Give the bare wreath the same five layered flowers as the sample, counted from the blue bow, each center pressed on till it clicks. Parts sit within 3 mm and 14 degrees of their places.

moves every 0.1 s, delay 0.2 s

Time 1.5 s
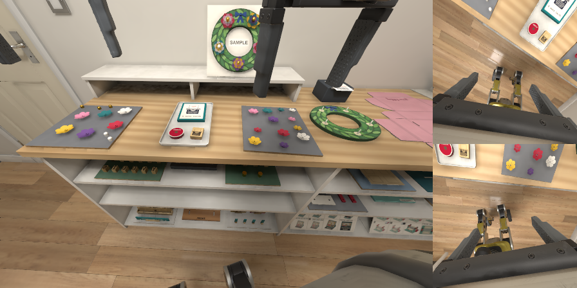C543 R528521302500600500596500527110e594476275 L449513307500600500596500528110e412471247 E484543

hold
R500498500 L500497500
R500491500e500491500 L500491500e500491500
R500483500e500482500 L500483500e500482500
R500476500e500477500 L500477500e500478500
R500473500e499477499 L500473500e501478500
R500475500e499478499 L500475500e501478500
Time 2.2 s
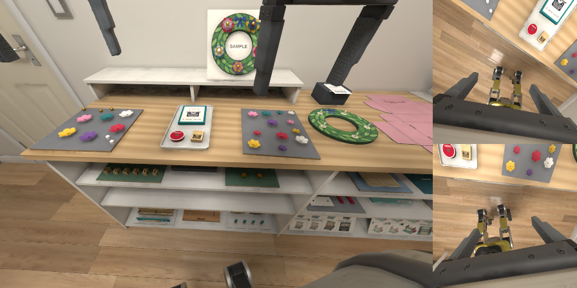C543 R528520303499600500596500527110e594476275 L449512307500600500596500528110e413471247 E484543

R500479500e500479500 L500479500e500479500
R500480500e500480500 L500480500e500479500
R500481500e500480500 L500481500e500480500
R500486500e501481501 L500486500e498481500
R500494500e501488501 L500494500e498488500
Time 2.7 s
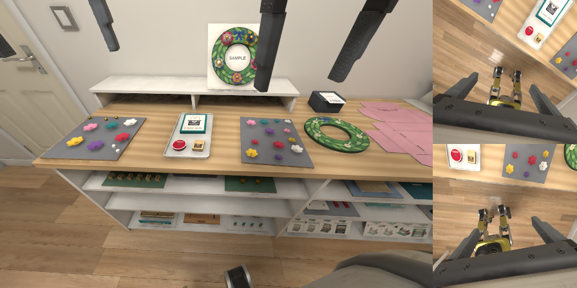C543 R528519302500600500596500527110e594477275 L449511307500600500596500528110e413472247 E484543

Re501497501
L500500500
hold
hold
hold
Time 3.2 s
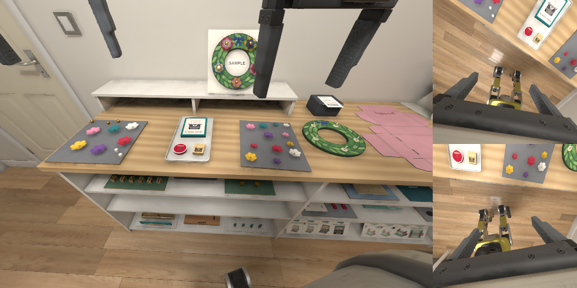C543 R528521302500600500596500527110e594476275 L449513307500600500596500528110e412471247 E484543

R500499500500501500500
R499500499499502501500
R499500499498505503500
R499500499498507505500e505501495
R498500498497510506500
R497499497496513507500e506501492
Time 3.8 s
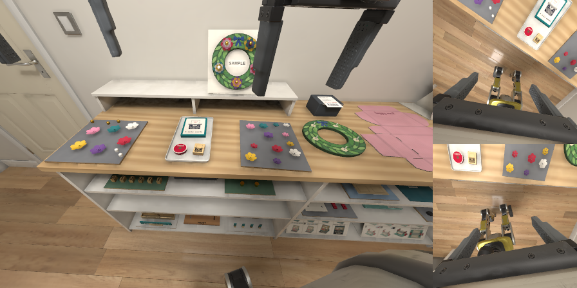C543 R527521302495600498598505521110e595476274 L449513307500600500596500528110e412471247 E484543

R495498498494515509500
R495497498493518511500e509504490
R494497499492521513500e511504487
R493495499491523514500e512505487
R492492500488524515500e512507488
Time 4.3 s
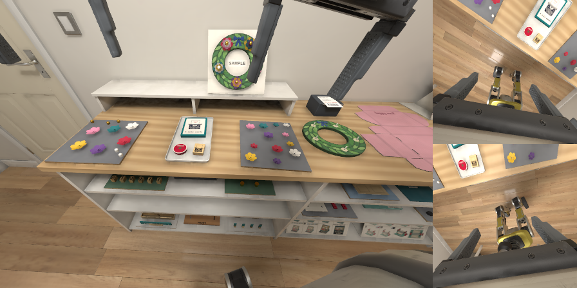C543 R525520301475597492597524489110e600478269 L449513307500600500596500528110e412471247 E484543

R492489502486526517500e513509487
R492486504484529519500e515510486
R492483506482530520500e515512486
R493480510479531521500e515513487
R495477514475532523500e515515487
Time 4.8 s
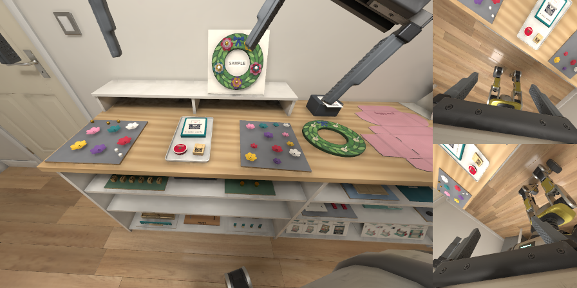C543 R521514303440579489566540436110e607483262 L449513307500600500596500528110e412471247 E484543

R498474517472532525500e516517487
R502471521469531527500e516519488
R507470525466530529500e515521489
R513471529463528530500e515523490
R518473533460526532500
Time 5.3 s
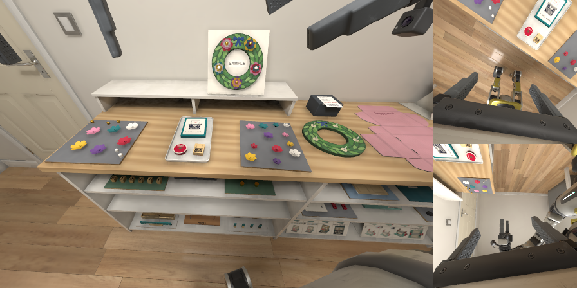C543 R521499313407538502501508400110e615492256 L449513307500600500596500528110e412471247 E484543

R524476536456524534500
R529482539454521535500e512525495
R532489542452518536500e511526498
R534498544450515538500e510527500
R535509544449512539500e508527503
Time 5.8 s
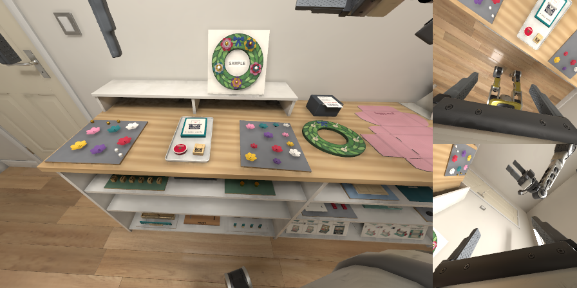C543 R535488333406489533486425435110e622506253 L449513307500600500596500528110e412471247 E484543

R533520543448510540500e507526504
R528531541447507540500e505525507
R522541538447505540500e504524509
R515550535447504539500e503523511
R507557528447503537500e502520511
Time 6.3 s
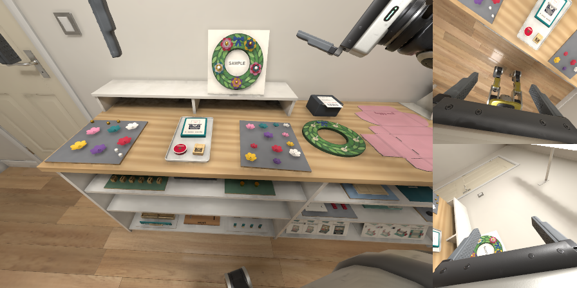C543 R551501355429477567549416523110e625519256 L449513307500600500596500528110e412471247 E484543

R500564522446503536500e500520514
R493570515445504534500e499517516
R487575508444506530500e498514519
R485575500446507522500e497510519
R489567495451509513500e495507519
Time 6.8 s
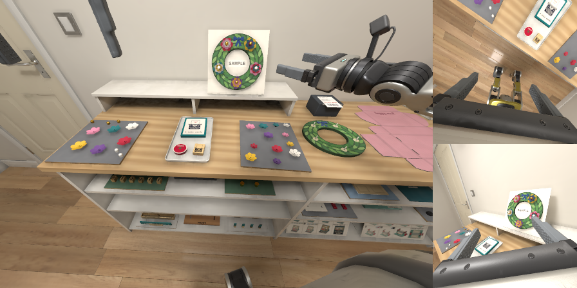C543 R550532366440508579580502560110e625528262 L449513307500600500596500528110e412471247 E484543

R495557491458510505500e495505518
R500547489465511499500
R505539488470511495500
R510532487474510493500
R513526487477510492500e495499512
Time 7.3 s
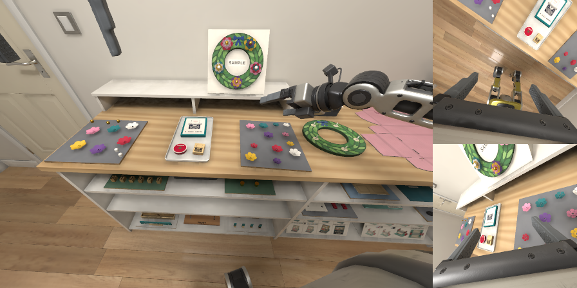C543 R547565361452562562585550516110e622531273 L449512307500600500596500528110e413471247 E484543

R515521487480511491500e495496512 Le499498500
R516517486482511490500
R518513486484511489500
R517510486485510489500
R517506488487510489500
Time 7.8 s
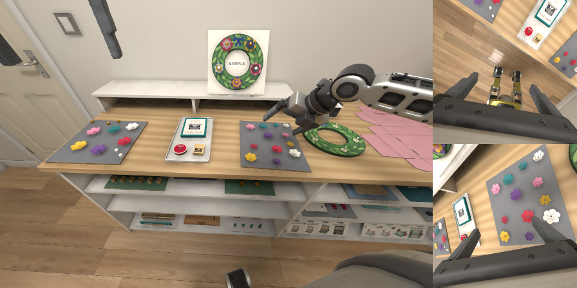C543 R555577354474587542592536482110e620531279 L449513307500600500596500528110e412471247 E484543

R516504488489509490500e495495509 Le500501500
R515502489491508491500
R514500490492508492500
R512500491492507492500
R510499492494506493500
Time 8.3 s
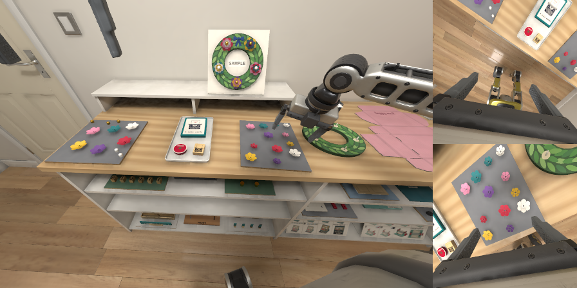C543 R564578348496597526591514461110e618529283 L449513307500600500596500528110e412471247 E484543

R508498493496505494500
R507498494497504496500
R505498496497503497500
R504499498498502498500
R502500499499501499500
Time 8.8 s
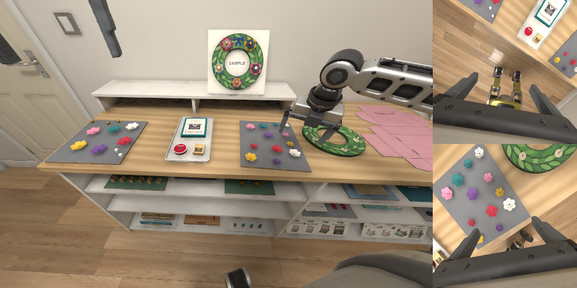C543 R568577344508598518588502452110e617529285 L449513307500600500596500528110e412471247 E484543

hold
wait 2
B501500501
B502500507
B505500515
B509500523
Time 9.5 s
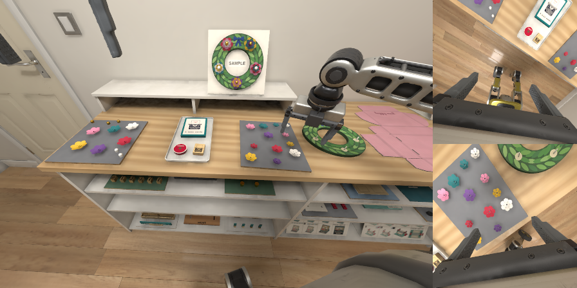C543 R569577344509598517588500452110e616529286 L449513307500600500596500528110e412471247 E484543

R499500501 B512500531
B514501539
L499500500 B517501546
R499500500 B519501553
R499500501 B522501559
